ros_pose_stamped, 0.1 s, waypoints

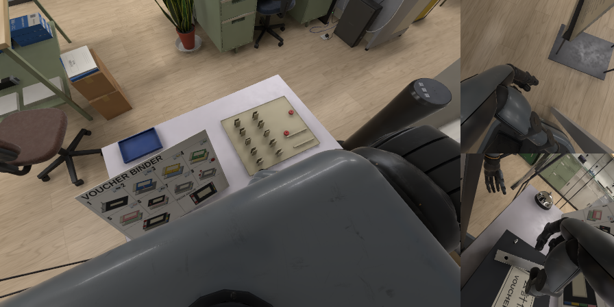R 150 -31 792, 2 1 -100, -1 100 1, 17, tips 17 22 107, 26 68 108, 6 44 75, -13 40 66. L -86 326 582, 69 -11 -72, 56 -54 62, 96, tips 17 13 122, 29 -106 123, 6 -107 125, -18 -107 121. Base. Head -25 66. Camera 104 -25 1502, 37 -17 -91, -42 -91 0
right_pose: {position: {x: 0.1500, y: -0.0306, z: 0.7919}, orientation: {x: -0.004, y: 1.000, z: 0.007, w: 0.010}}
right_gripper: {position: 0.0173}
right_thumb: {thumb_x: 0.0173, thumb_y: 0.0225, thumb_z: 0.1074}
right_index: {index_x: 0.0259, index_y: 0.0684, index_z: 0.1085}
right_middle: {middle_x: 0.0056, middle_y: 0.0443, middle_z: 0.0746}
right_ring: {ring_x: -0.0131, ring_y: 0.0398, ring_z: 0.0663}
left_pose: {position: {x: -0.0864, y: 0.3256, z: 0.5820}, orientation: {x: 0.824, y: 0.423, z: 0.303, w: 0.222}}
left_gripper: {position: 0.0960}
left_thumb: {thumb_x: 0.0169, thumb_y: 0.0127, thumb_z: 0.1219}
left_index: {index_x: 0.0291, index_y: -0.1060, index_z: 0.1235}
left_middle: {middle_x: 0.0056, middle_y: -0.1069, middle_z: 0.1246}
left_ring: {ring_x: -0.0180, ring_y: -0.1070, ring_z: 0.1210}
base: {forward: 0.0000, left: 0.0000, turn_left: 0.000}
head: {pan: -0.437, tilt: 1.151}

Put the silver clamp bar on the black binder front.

right_pose: {position: {x: 0.1493, y: -0.0317, z: 0.7890}, orientation: {x: -0.041, y: 0.999, z: 0.007, w: 0.010}}
right_gripper: {position: 0.0183}
right_thumb: {thumb_x: 0.0166, thumb_y: 0.0229, thumb_z: 0.1076}
right_index: {index_x: 0.0259, index_y: 0.0695, index_z: 0.1088}
right_middle: {middle_x: 0.0056, middle_y: 0.0444, middle_z: 0.0746}
right_ring: {ring_x: -0.0131, ring_y: 0.0395, ring_z: 0.0665}
left_pose: {position: {x: -0.0865, y: 0.3255, z: 0.5820}, orientation: {x: 0.824, y: 0.426, z: 0.300, w: 0.221}}
left_thumb: {thumb_x: 0.0168, thumb_y: 0.0126, thumb_z: 0.1220}
left_index: {index_x: 0.0291, index_y: -0.1059, index_z: 0.1235}
base: {forward: -0.0001, left: 0.0000, turn_left: -0.001}
head: {pan: -0.431, tilt: 1.144}
